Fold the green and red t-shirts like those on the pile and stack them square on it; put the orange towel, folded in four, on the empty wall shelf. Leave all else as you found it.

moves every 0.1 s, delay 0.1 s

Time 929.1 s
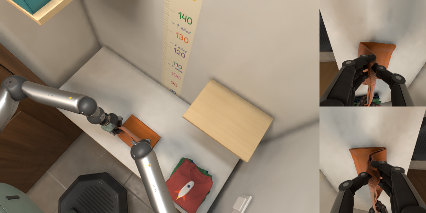C569 R487766293499597523438517423002t500493643i523505645m500513648r477505645e516683210 L452766322522597506560482578002t500505643i523498644m500486648r477493646e367682334

R510508513495500501500 L509509513497500503500
R509509512496500501500e490498522 L509509512497501503500
R509510512496500501500e489493523 L509510512497500503500
R508511511496500501500e488496522 L508511511498500503500
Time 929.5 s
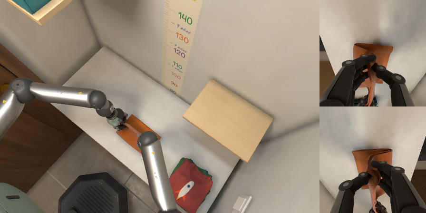C569 R492770299496599516438510422002t500493643i523505645m500513648r477505645e512683218 L456769327517599500561490579002t500505643i523498644m500486648r477493646e373682332

R507512510496500501500 L508512510498500503500
R506512509496500500500 L507512509498500503500
R506513508497500500500 L506513508498500502500
R505515507497500500500 L505515507499500502500
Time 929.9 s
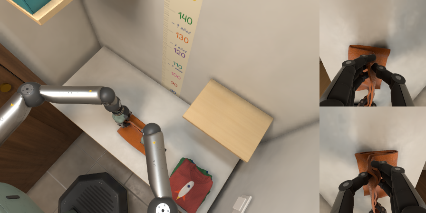C569 R495775304495599509438504422002t500493643i523505645m500513648r477505645e507683227 L460775332512599496561496579002t500505643i523498644m500486648r477493646e381684328

R504516505497500500500 L504515506499500502500
R503513504498500500500 L503513504
R502509502499500500500 L501509502500500501500
R500504500 L500504501
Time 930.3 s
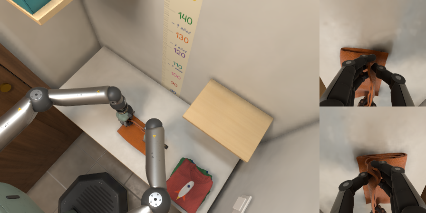C569 R498782307494600505438500421002t500493643i523505645m500513648r477505645e502686233 L462782335509599494561499579002t500505643i523498644m500486648r477493646e387687324

hold
hold
hold
R500499500501500499500i500497499 L499500499501500499500t500490495
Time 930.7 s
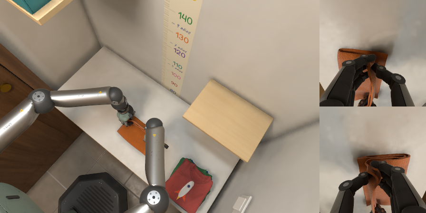C569 R498783307494600505438500421002t500493643i523505645m500513648r477505645e501686234 L463783335508599494562500579002t500505643i523498644m500486648r477493646e389688323

R500500500502500499500t500506498i500499500m500490496r500499500 L500500500502500498500t500494497i500499501m500511496r500503499
R500499500503500499500t500497501i500505501m500497498r500505501 L500499500502500498500t500503500i500492502m500505497r500497500
R501499501503500499500t500495502i500506501m500498498r500506501 L500499500502500498500t500506502i500492503m500505498r500497501
R501499501503500499500t500490502i500509501m500501498r500509501 L500499501502500498500t500510502i500490502m500501498r500493501
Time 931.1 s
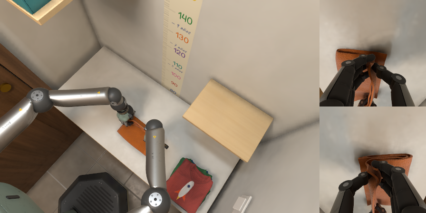C569 R499783307496600508438504421004t500492643i523508646m500514648r477508646e502686233 L463783336510599496562496579003t500507643i523494645m500486648r477492646e387688324

R500499500503500499500t500493502i500504501m500499499r500504501 L500499501502500498500i500496501m500503499r500496501
R500499500503500499500t500491501i500505500m500503499r500505500 L500499501503500498500t500510501i500495500m500498499r500495500
R501499501503500499500t500497500i500502500m500502500r500502500 L501499500503499498500t500503501i500498500m500499500r500499500
R500499501503500499500t500496500i500505500m500505500r500505500 L501499500502499498500t500504500i500495500m500496500r500496500
